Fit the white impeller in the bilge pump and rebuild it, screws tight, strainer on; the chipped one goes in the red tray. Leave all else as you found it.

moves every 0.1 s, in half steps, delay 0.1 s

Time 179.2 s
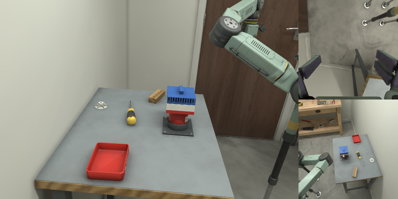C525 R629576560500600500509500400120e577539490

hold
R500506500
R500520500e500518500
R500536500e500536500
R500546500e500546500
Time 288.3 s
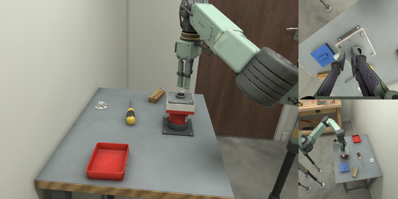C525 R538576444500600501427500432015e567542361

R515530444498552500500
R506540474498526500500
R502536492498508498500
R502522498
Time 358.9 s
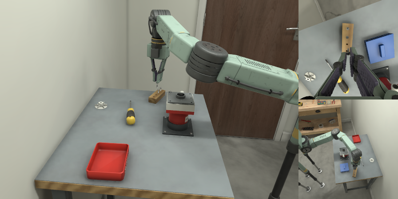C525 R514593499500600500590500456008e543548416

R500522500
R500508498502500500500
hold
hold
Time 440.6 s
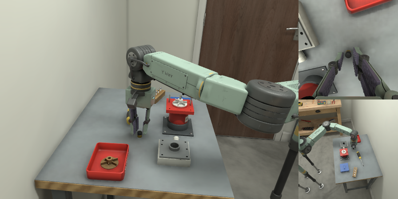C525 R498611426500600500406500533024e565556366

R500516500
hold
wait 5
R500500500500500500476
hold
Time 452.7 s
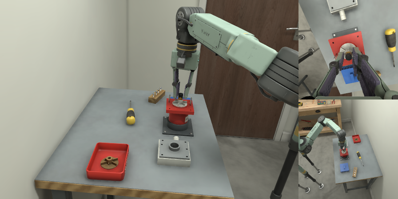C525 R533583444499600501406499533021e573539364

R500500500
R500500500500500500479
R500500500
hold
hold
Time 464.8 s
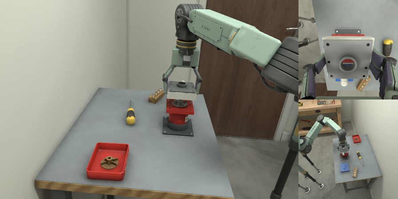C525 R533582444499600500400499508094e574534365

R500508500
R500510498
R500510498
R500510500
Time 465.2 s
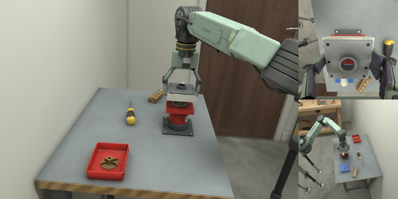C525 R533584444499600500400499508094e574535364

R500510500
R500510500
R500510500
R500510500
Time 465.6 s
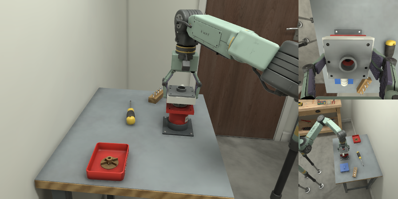C525 R533586444499600500400499508094e574536364

R500512500
R500512500
R500510500e496512498
R500510500
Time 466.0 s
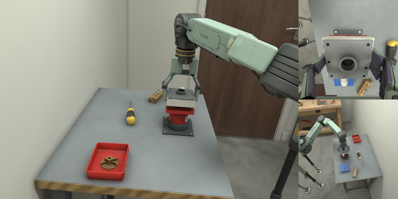C525 R533589444499600500400499508094e574538364

R500510500
R500510500
R500510500
R500510500
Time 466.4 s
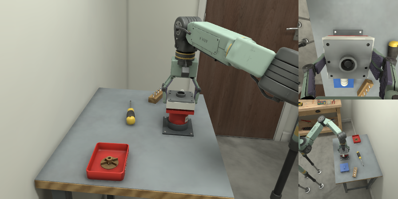C525 R533591444499600500400499508094e573539363

R500506500
R500502500
hold
hold
R500502500500500500514
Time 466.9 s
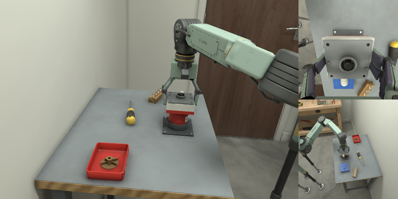C525 R533592444500600500400500508094e573539363

hold
R500500500
hold
hold
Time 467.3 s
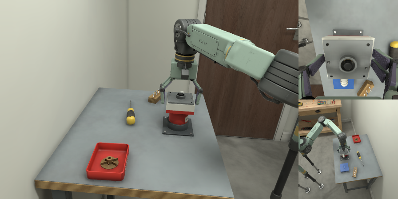C525 R533592444500600500400500508109e573539363

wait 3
R500478500
R500456500
R500436502
R496432510500500500460
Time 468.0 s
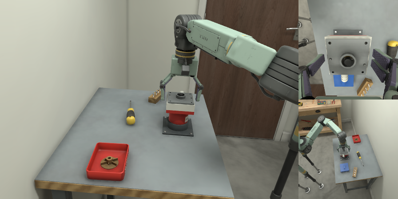C525 R533588444499600500400499508109e574537364

R481448544500504500460
R467474582498506498460e447486577
R459492605498508498460e435494597
R456504613500508500460e439498603
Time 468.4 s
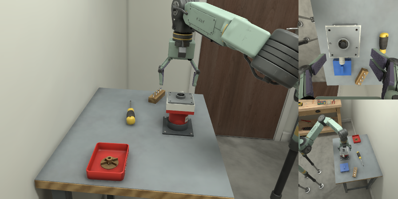C525 R528577456501600500401501511095e565532379

R456510613500508502460e447504605
R456520611500510502460
R459542603502510502460
R463566589502508502460
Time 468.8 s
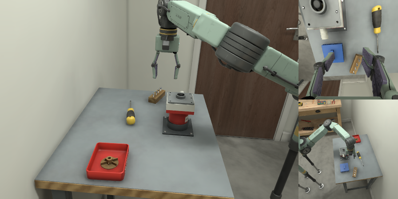C525 R519580480501600499402501518059e554534402

R471580572502508502460
R477582558500508502500
R483564538500506502500
R490544526
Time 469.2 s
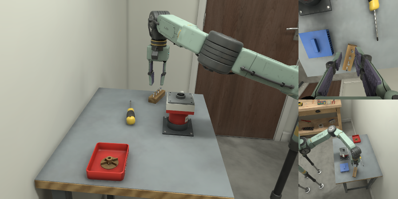C525 R513596495501600499403501524023e550542414

R494524512
hold
hold
hold
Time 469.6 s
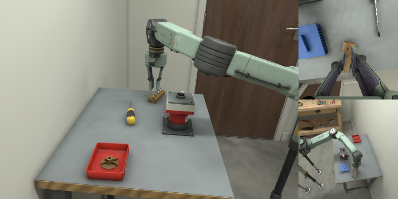C525 R512600497500600499403500524015e549543415

hold
hold
hold
R498514502502502500500
R496526502
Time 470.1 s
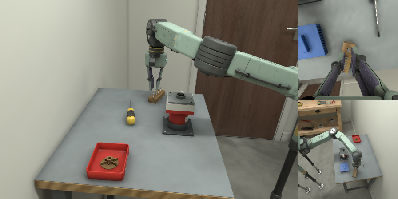C525 R512601497500600500403500525015e549544415

R498530500
R500522502
R500512502
hold
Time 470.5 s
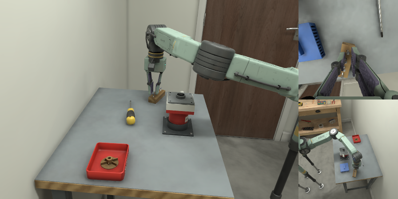C525 R512606497500600500403500525015e548546415

hold
R500500498500500500493
hold
R500500500
hold
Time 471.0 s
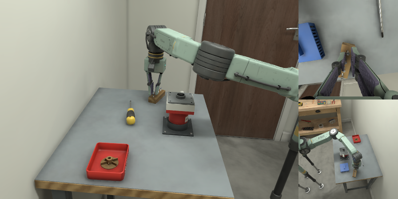C525 R512606497500600500403500525009e548546414

hold
hold
R500500500500500500497
hold
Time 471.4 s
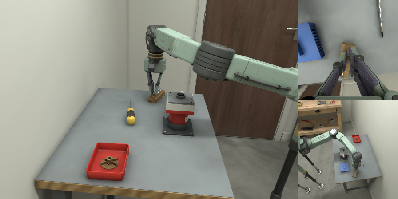C525 R512606497500600500403500525008e548546415

hold
hold
hold
hold
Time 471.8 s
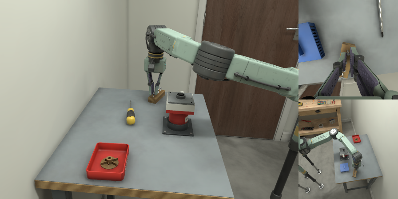C525 R512606497500600500403500525008e548546415

hold
hold
hold
hold
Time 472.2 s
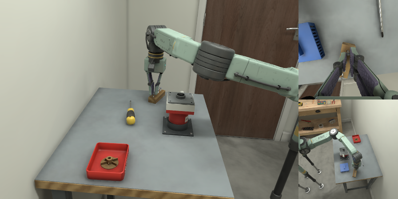C525 R512606497500600500403500525008e548546415

R500480500
R500458500
R502436498
R506428492500498500500
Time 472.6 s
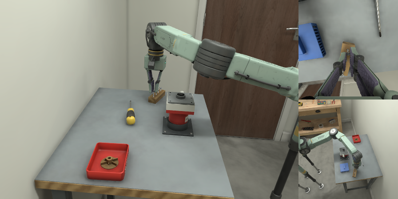C525 R511602497500600500403500525008e549544415

R522430468500494500500
R539430443500492500500e521466438
R551436425500490500500
R555440419500488498500
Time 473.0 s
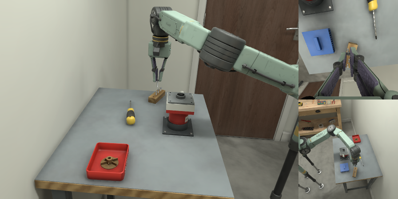C525 R517584489499600501402499521008e554535403

R559442417500486498500
R561444415498486498500
R563454411498486498500
R563468409498486498500e553486413
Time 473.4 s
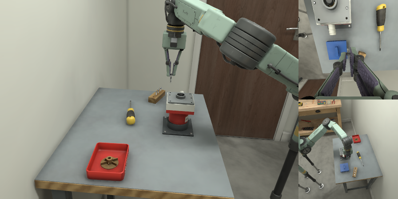C525 R530572471499600501401499511008e564527385

R559488415500488498500
R551508431500490498500
R533526456
R512534484
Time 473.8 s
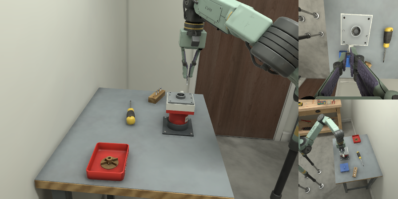C525 R542571455499600501400499503008e574528370

R502524498
hold
hold
hold
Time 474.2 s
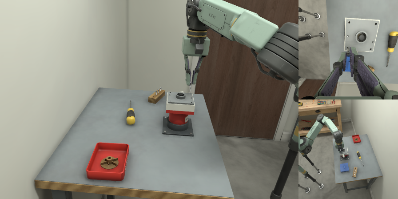C525 R542575454500600501400500503008e573529370

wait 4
R500502498
R500506498
R500508500
R500508500
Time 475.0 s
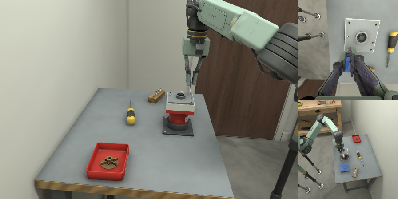C525 R542576453500600501400500503008e573529369

R500508500
R500510500
R500512500
R500512500
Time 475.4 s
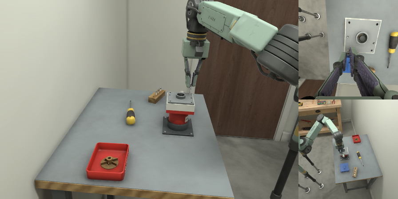C525 R542578454500600501400500503008e573530369

R500510500
R500510500
R500512500
R500510500
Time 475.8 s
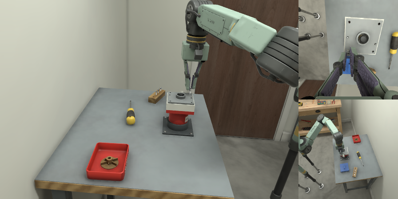C525 R542580454500600501400500503008e573530369

R500510500
R500510500
R500512500
R502512500e494510500
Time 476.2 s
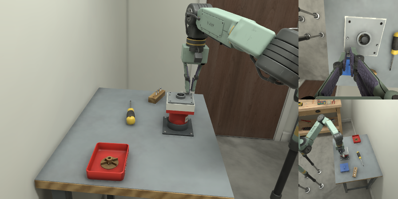C525 R542582454500600501400500503008e573532369

R502510500
R500508500
hold
hold
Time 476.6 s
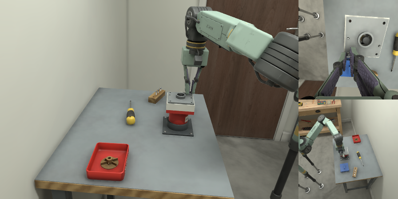C525 R543584454500600501400500503008e572533368

R502500498498548498500
R504500498498598498500
R504500496500620500500e476556500
R504500496500620500500e486538498
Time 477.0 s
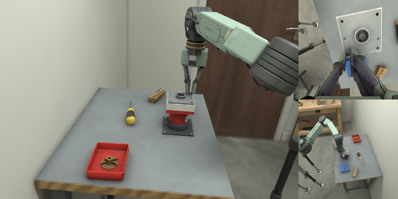C525 R543584454501600500412501547008e569540368

R504500494500620500500e496520494
R502500494500622500500e504500494
R500500492500622498500e502502496
R500500492500622498500e504498496
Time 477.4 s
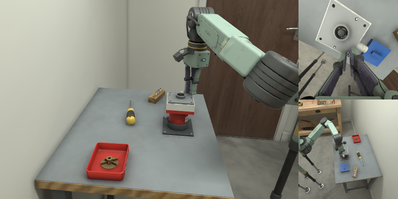C525 R544584453500600500481500598008e568542368

R498500492500620500500e504500496
R496500494500618500500e502502496
R496500494500622500500e504498496
R494500496500620500500e500502498
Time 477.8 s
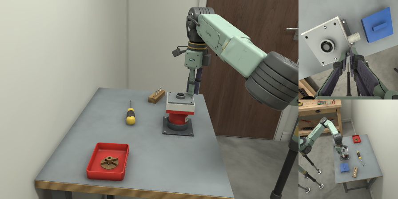C525 R544584451501600500564500577008e569542367

R494500496500622500500e502496500
R494500498500622500500e500500500
R494500498500618500500e500498502
R494500500500622500500e500494504
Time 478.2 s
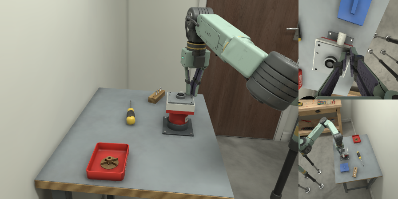C525 R543584451500600500600500499008e569542367

R494502502500622500500e498498504
R494502502500620498500e498494506
R496502504500620498500e494506504
R496502504500622500500e496500504
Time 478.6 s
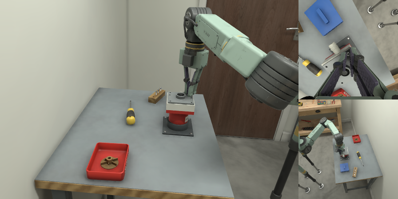C525 R542584451501600500570500429008e569542367

R498502506500620500500e496502504
R500502506500622500500e498496504
R500502506500622500500e494506504
R502502504500620500500e498500502
